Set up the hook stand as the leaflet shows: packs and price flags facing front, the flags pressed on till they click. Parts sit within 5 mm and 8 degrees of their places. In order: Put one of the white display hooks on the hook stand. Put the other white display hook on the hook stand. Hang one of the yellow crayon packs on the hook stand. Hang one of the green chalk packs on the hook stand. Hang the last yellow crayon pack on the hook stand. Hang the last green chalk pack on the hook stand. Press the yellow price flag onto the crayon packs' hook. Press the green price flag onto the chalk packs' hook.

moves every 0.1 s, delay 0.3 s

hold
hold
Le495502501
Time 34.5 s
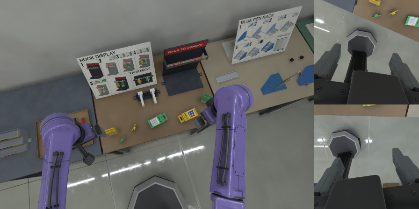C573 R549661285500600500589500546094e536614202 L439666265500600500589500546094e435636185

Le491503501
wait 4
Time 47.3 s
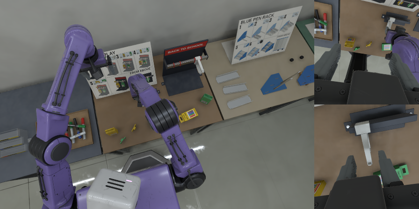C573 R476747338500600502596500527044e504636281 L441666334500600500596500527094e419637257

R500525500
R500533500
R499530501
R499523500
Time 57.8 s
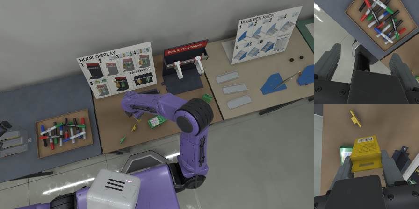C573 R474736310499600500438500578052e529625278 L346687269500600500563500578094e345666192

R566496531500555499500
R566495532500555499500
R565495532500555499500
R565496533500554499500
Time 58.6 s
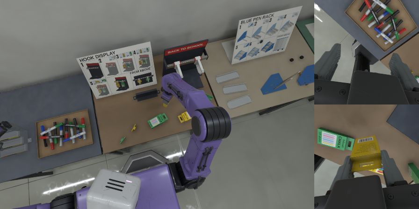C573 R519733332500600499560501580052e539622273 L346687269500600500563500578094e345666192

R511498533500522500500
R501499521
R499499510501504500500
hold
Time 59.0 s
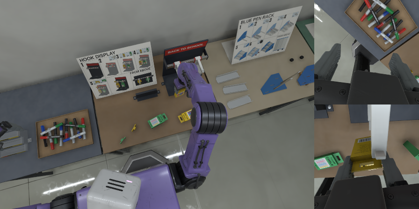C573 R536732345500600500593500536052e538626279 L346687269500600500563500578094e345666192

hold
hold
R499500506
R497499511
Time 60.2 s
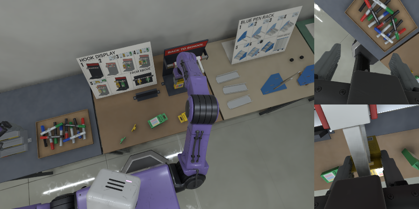C573 R534732358500600500596500527052e535632287 L346687269500600500563500578094e345666192

R495499516
R495500515
R497500514
R498502511
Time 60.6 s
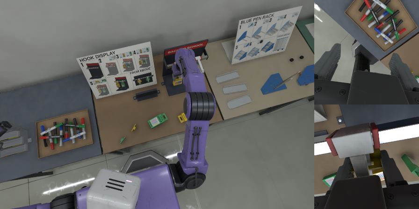C573 R532732364500600501596500527052e535636290 L346687269500600500563500578094e345666192

R498501507
R499501503
hold
hold
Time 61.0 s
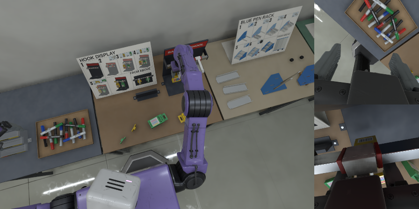C573 R531733369500600501596500527052e534640293 L346688269500600500563500578094e345666192

R500500500500500500516
hold
hold
hold
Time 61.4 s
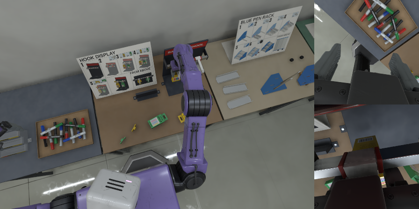C573 R531733370500600501596500527052e534641294 L346687269500600500563500578094e345666192

R500498499
R501487498
R502476494500502500500
R506468478500506500500
R512469459500512500510
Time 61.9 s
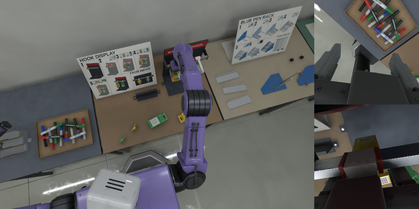C573 R531733370500600501596500527068e534641294 L346688269500600500563500578094e345666192

R519472443500521500500
R526476435499529500500
R531481436499539500500
R535485441499546500500
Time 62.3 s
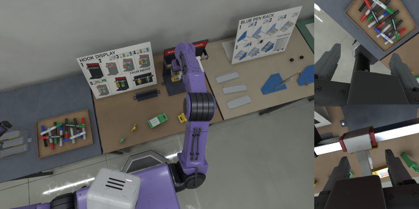C573 R532724363500600501598500521068e534632287 L346688269500600500563500578094e345666192

R535490451499551501500
R533494461499552501500
R530497471499553501500
R528500478499553500500
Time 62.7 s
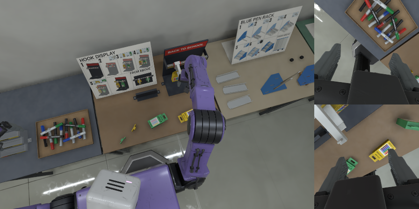C573 R542716342500600502598500479078e534620269 L346687269500600500563500578094e345666192

R526502484499553500500
R524503488499552500500
R522504491499552500500
R521505493499552500500
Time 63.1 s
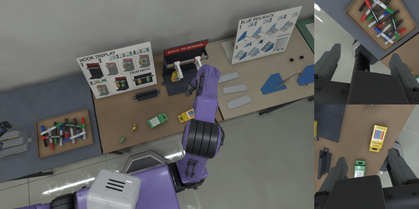C573 R553715330500600501566501425078e529617262 L346687269500600500563500578094e345666192

R521505495500552500500
R520506497500551500500
R520506499500551500500
R519507500500552500500
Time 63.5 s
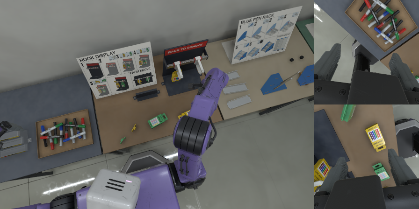C573 R560716327500600500516500401078e524618265 L346687269500600500563500578094e345666192

R519509503500552500500
R518510506500552499500
R517512511500551499500
R516514515500552500500
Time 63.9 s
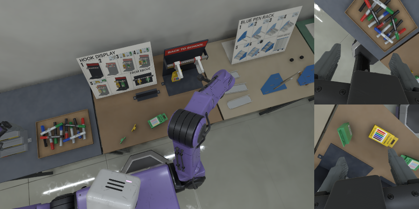C573 R568718326499600500448500415078e521621270 L346687269500600500563500578094e345666192

R515517522500552500500
R513521528500552500500
R511526530500549500500
R509530528500545499500e504531530
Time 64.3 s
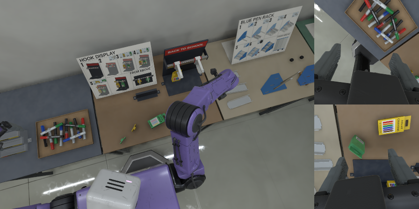C573 R574722329500600500407500462078e521627279 L346687269500600500563500578094e345666192

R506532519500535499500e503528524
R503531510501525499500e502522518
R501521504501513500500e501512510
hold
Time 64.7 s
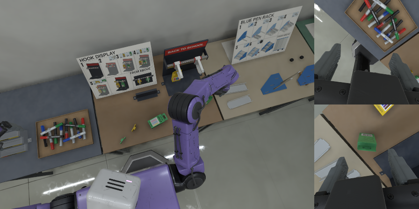C573 R578731339500600499402500522078e523636290 L346687269500600500563500578094e345666192

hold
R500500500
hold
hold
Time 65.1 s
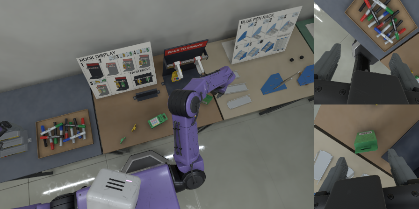C573 R579739341500600500410500543078e524642295 L346687269500600500563500578094e345666192

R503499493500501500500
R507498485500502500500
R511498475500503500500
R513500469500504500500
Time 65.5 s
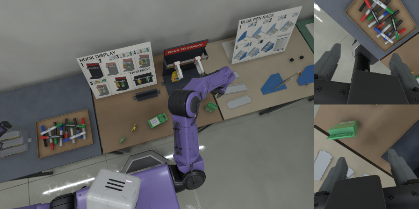C573 R579739341500600500410500543078e524642295 L346688269500600500563500578094e345666192

R512502470
R511502475500503500500
R507502485
hold
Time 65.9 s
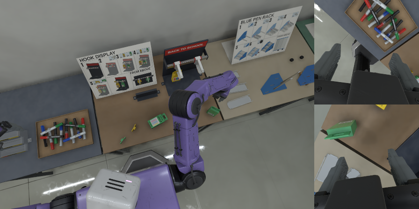C573 R582739334500600500411500546078e524640293 L346688269500600500563500578094e345666192

hold
hold
R505508488
R509516479
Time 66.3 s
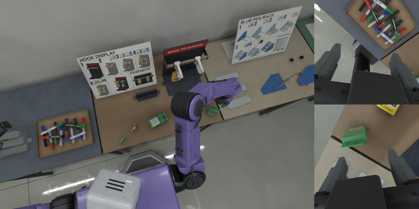C573 R585739328500600500412500548078e526638291 L346687269500600500563500578094e345666192

R510527477
R507532485e511512510
R504530493
R501523498
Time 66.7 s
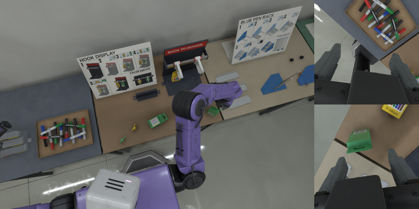C573 R587743324500600500412500548078e527638292 L346688269500600500563500578094e345666192

R500513500
R500508500500500500460
R500504499500500500460
R500502500500500500460
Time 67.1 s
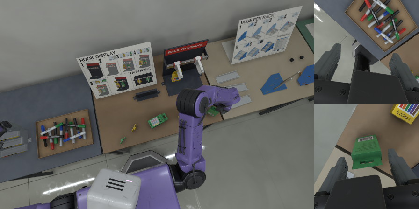C573 R589752321500600500412500548078e531642295 L346687269500600500563500578094e345666192

R500500500500500500460
R500498501500500500490
R500487501500499500490
R499473501500496500490
R497462504500484500500
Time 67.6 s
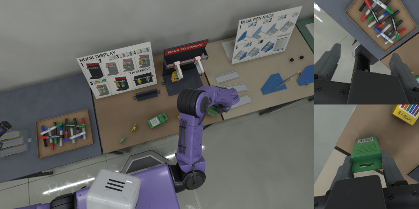C573 R588754321500600500412500548053e531643296 L346687269500600500563500578094e345666192

R494459507500470500500
R492468511500457500500
R491480513500450500500e498488489
R491491514500447500500e501493493
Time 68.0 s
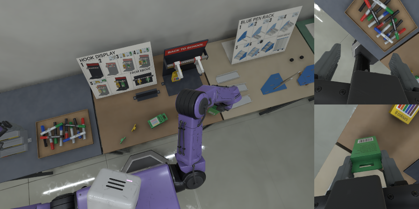C573 R588746322500600500410500543053e529639293 L346687269500600500563500578094e345666192

R491495514500446500500
R491496514500447500500
R490496514500447500500
R490496514500447500500
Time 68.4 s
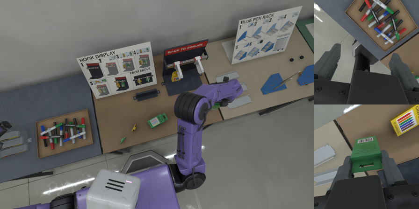C573 R585738326500600500401500488053e528634288 L346688269500600500563500578094e345666192

R490496514500446500500
R490497514500446501500
R490496514500446501500
R490496513500447501500
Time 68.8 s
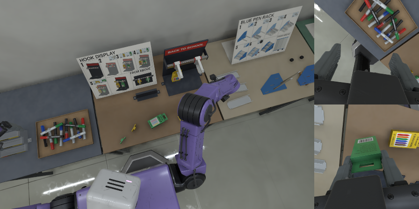C573 R582736331500600500429500430053e531632286 L346687269500600500563500578094e345666192

R490496514501447500500
R490497514500447500500
R490496515500446500500e512499497
R491496514500446500500
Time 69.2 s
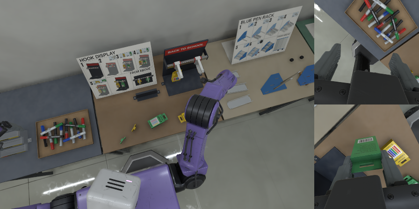C573 R578735336500600500487500401053e536630284 L346687269500600500563500578094e345666192

R491496514501446500500
R490496513500447500500
R490496514500447500500
R490497515500447500500
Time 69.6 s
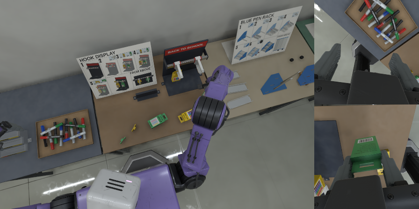C573 R575734340500600500543500410053e540629283 L346688269500600500563500578094e345666192

R490497518500447500500
R489497523500450500500
R488497527500455500500
R489498529501466500500
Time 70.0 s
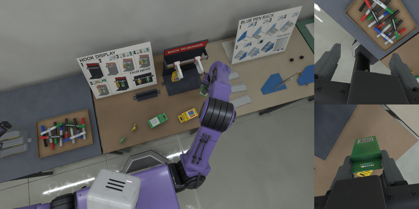C573 R572733345500600500589500454053e547629282 L346687269500600500563500578094e345666192

R490499527501477500500
R494500519
R497500509500495500500
hold
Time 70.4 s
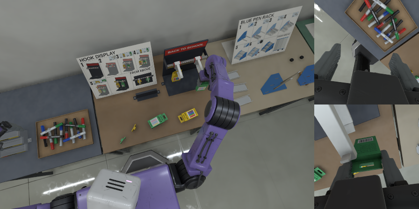C573 R567732354500600500599500517053e552633284 L346687269500600500563500578094e345666192

R500499500
hold
R500499501
R498500506
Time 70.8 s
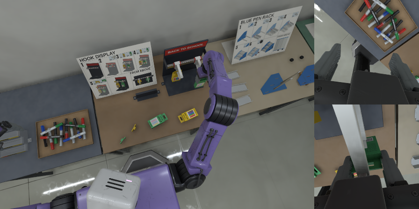C573 R566732359500600500596500527053e552636287 L346688269500600500563500578094e345666192

R497499511
R496499514
R496499516
R496501516
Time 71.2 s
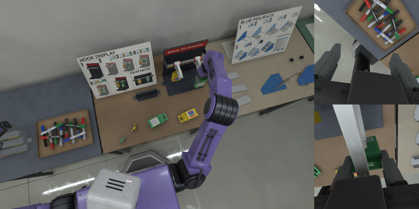C573 R566732360500600500596500527053e552636287 L346687269500600500563500578094e345666192

R495502516
R495503516
R495502516
R496501516
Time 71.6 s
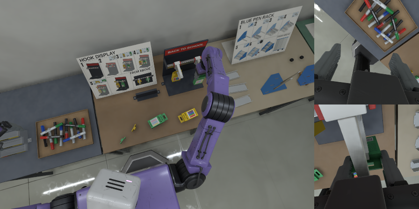C573 R564732365500600500596500527053e551640291 L346687269500600500563500578094e345666192

R496500516
R496500516
R495500516
R496500514
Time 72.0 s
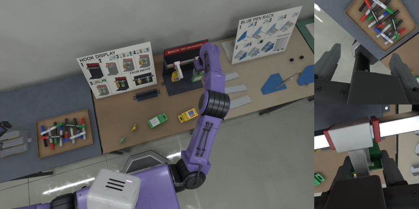C573 R562733371500600500596500527053e550645294 L346687269500600500563500578094e345666192

R497501511
R498501507
hold
hold
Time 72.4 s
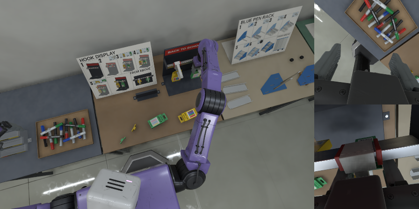C573 R561733376500600500596500527053e548650298 L346687269500600500563500578094e345666192

hold
R500500500500500500516
R500500500
hold
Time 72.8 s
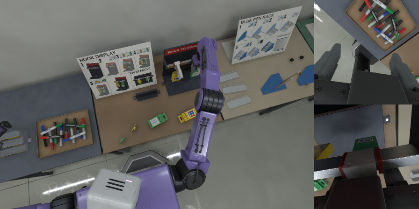C573 R560733378500600500596500527053e548652299 L346687269500600500563500578094e345666192

hold
R500498499
R501488499
R502477495500499500500
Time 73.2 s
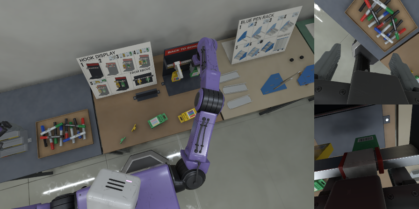C573 R560733378500600500596500527069e548652299 L346688269500600500563500578094e345666192

R506469480500497499500
R509470461500494499500
R509478444501487498500
R505490434501478496510
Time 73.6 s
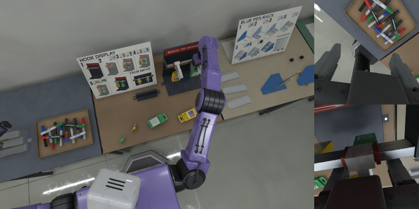C573 R561728377500600500596500528069e548650298 L346688269500600500563500578094e345666192

R495506433501467494500
R485520437500458492500
R478530443498453491500
R475534448497451490500
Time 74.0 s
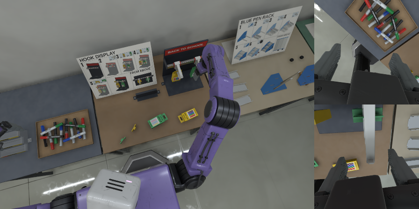C573 R564722361503600502592497540079e551633284 L346687269500600500563500578094e345666192

R474534450496451489500
R473534450496451489500
R474535450495451488500
R474537451494452488500
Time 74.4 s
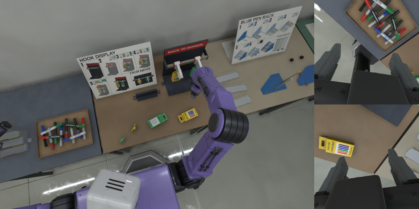C573 R556732339513599506551489585079e551624272 L346688269500600500563500578094e345666192

R478540456493455488500
R483541463493460489500
R492538476494471492500
R498533486496481495500
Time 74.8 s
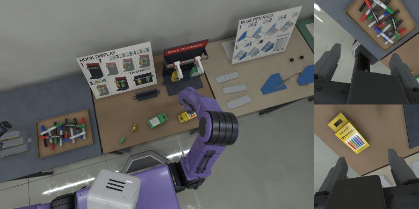C573 R547744321523597511493491599079e543621270 L346687269500600500563500578094e345666192

R501521495
hold
hold
R501500500499500500500
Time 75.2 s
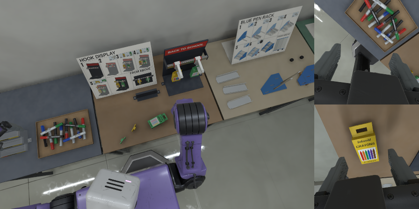C573 R544757313528595513459499591079e525625277 L346688269500600500563500578094e345666192

hold
hold
R500500500
R501502500
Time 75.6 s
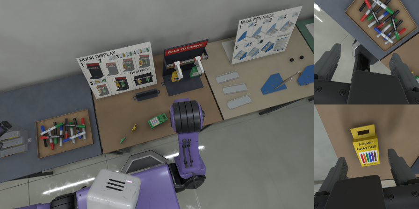C573 R545759313528595513458500591079e522627279 L346687269500600500563500578094e345666192

R503512501
R507523503
R509530504
R508530505
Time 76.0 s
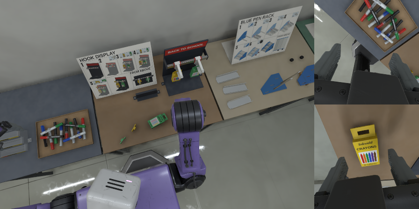C573 R545759313528595513458500591079e523627279 L346687269500600500563500578094e345666192

R506523503
R504516502501500500500
R503509501
R502506501501500500460
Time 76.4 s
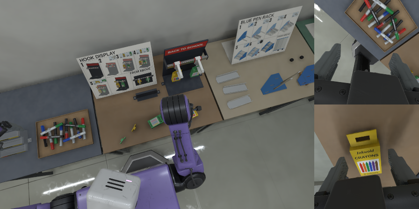C573 R548769314528595512458501591079e515636287 L346688269500600500563500578094e345666192

R501503500500500500460
R501501500500500500460
R500500500500500500460
R501498500500500500490
